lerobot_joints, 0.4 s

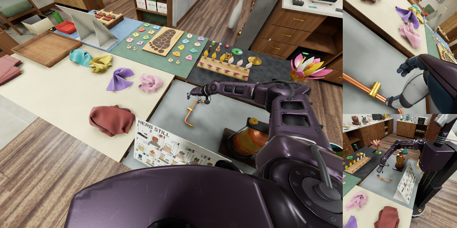R joints 71 45 -109 76 110 -21 -37, 535 -180 108, 0 0 -100, 63 77 0, 54, tips 12 6 105, 20 73 106, 6 73 105, -8 34 55, -18 33 50. Torso joints 775. Base. Camera 116 -8 717, 47 -3 -88, -7 -100 0
{"j1.pos": 70.7, "j2.pos": 44.8, "j3.pos": -109.0, "j4.pos": 75.5, "j5.pos": 109.6, "j6.pos": -21.3, "j7.pos": -37.1, "grip.pos": 67, "thumb_x.pos": 12.4, "thumb_y.pos": 6.2, "thumb_z.pos": 104.6, "index_x.pos": 19.6, "index_y.pos": 72.8, "index_z.pos": 105.5, "middle_x.pos": 5.6, "middle_y.pos": 73.0, "middle_z.pos": 105.4, "ring_x.pos": -8.0, "ring_y.pos": 34.0, "ring_z.pos": 55.2, "little_x.pos": -17.9, "little_y.pos": 32.7, "little_z.pos": 49.8, "t1.pos": 775.0, "forward.pos": 0.0, "left.pos": 0.0, "turn_left.pos": 0.0}

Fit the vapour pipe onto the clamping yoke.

{"j1.pos": 60.6, "j2.pos": 41.2, "j3.pos": -100.6, "j4.pos": 67.4, "j5.pos": 114.3, "j6.pos": -23.5, "j7.pos": -52.0, "grip.pos": 67, "thumb_x.pos": 12.5, "thumb_y.pos": 6.5, "thumb_z.pos": 104.5, "index_x.pos": 19.6, "index_y.pos": 72.9, "index_z.pos": 105.5, "middle_x.pos": 5.6, "middle_y.pos": 73.1, "middle_z.pos": 105.4, "ring_x.pos": -8.1, "ring_y.pos": 33.8, "ring_z.pos": 54.7, "little_x.pos": -17.7, "little_y.pos": 32.7, "little_z.pos": 49.8, "t1.pos": 775.0, "forward.pos": 0.0, "left.pos": 0.1, "turn_left.pos": 0.0}
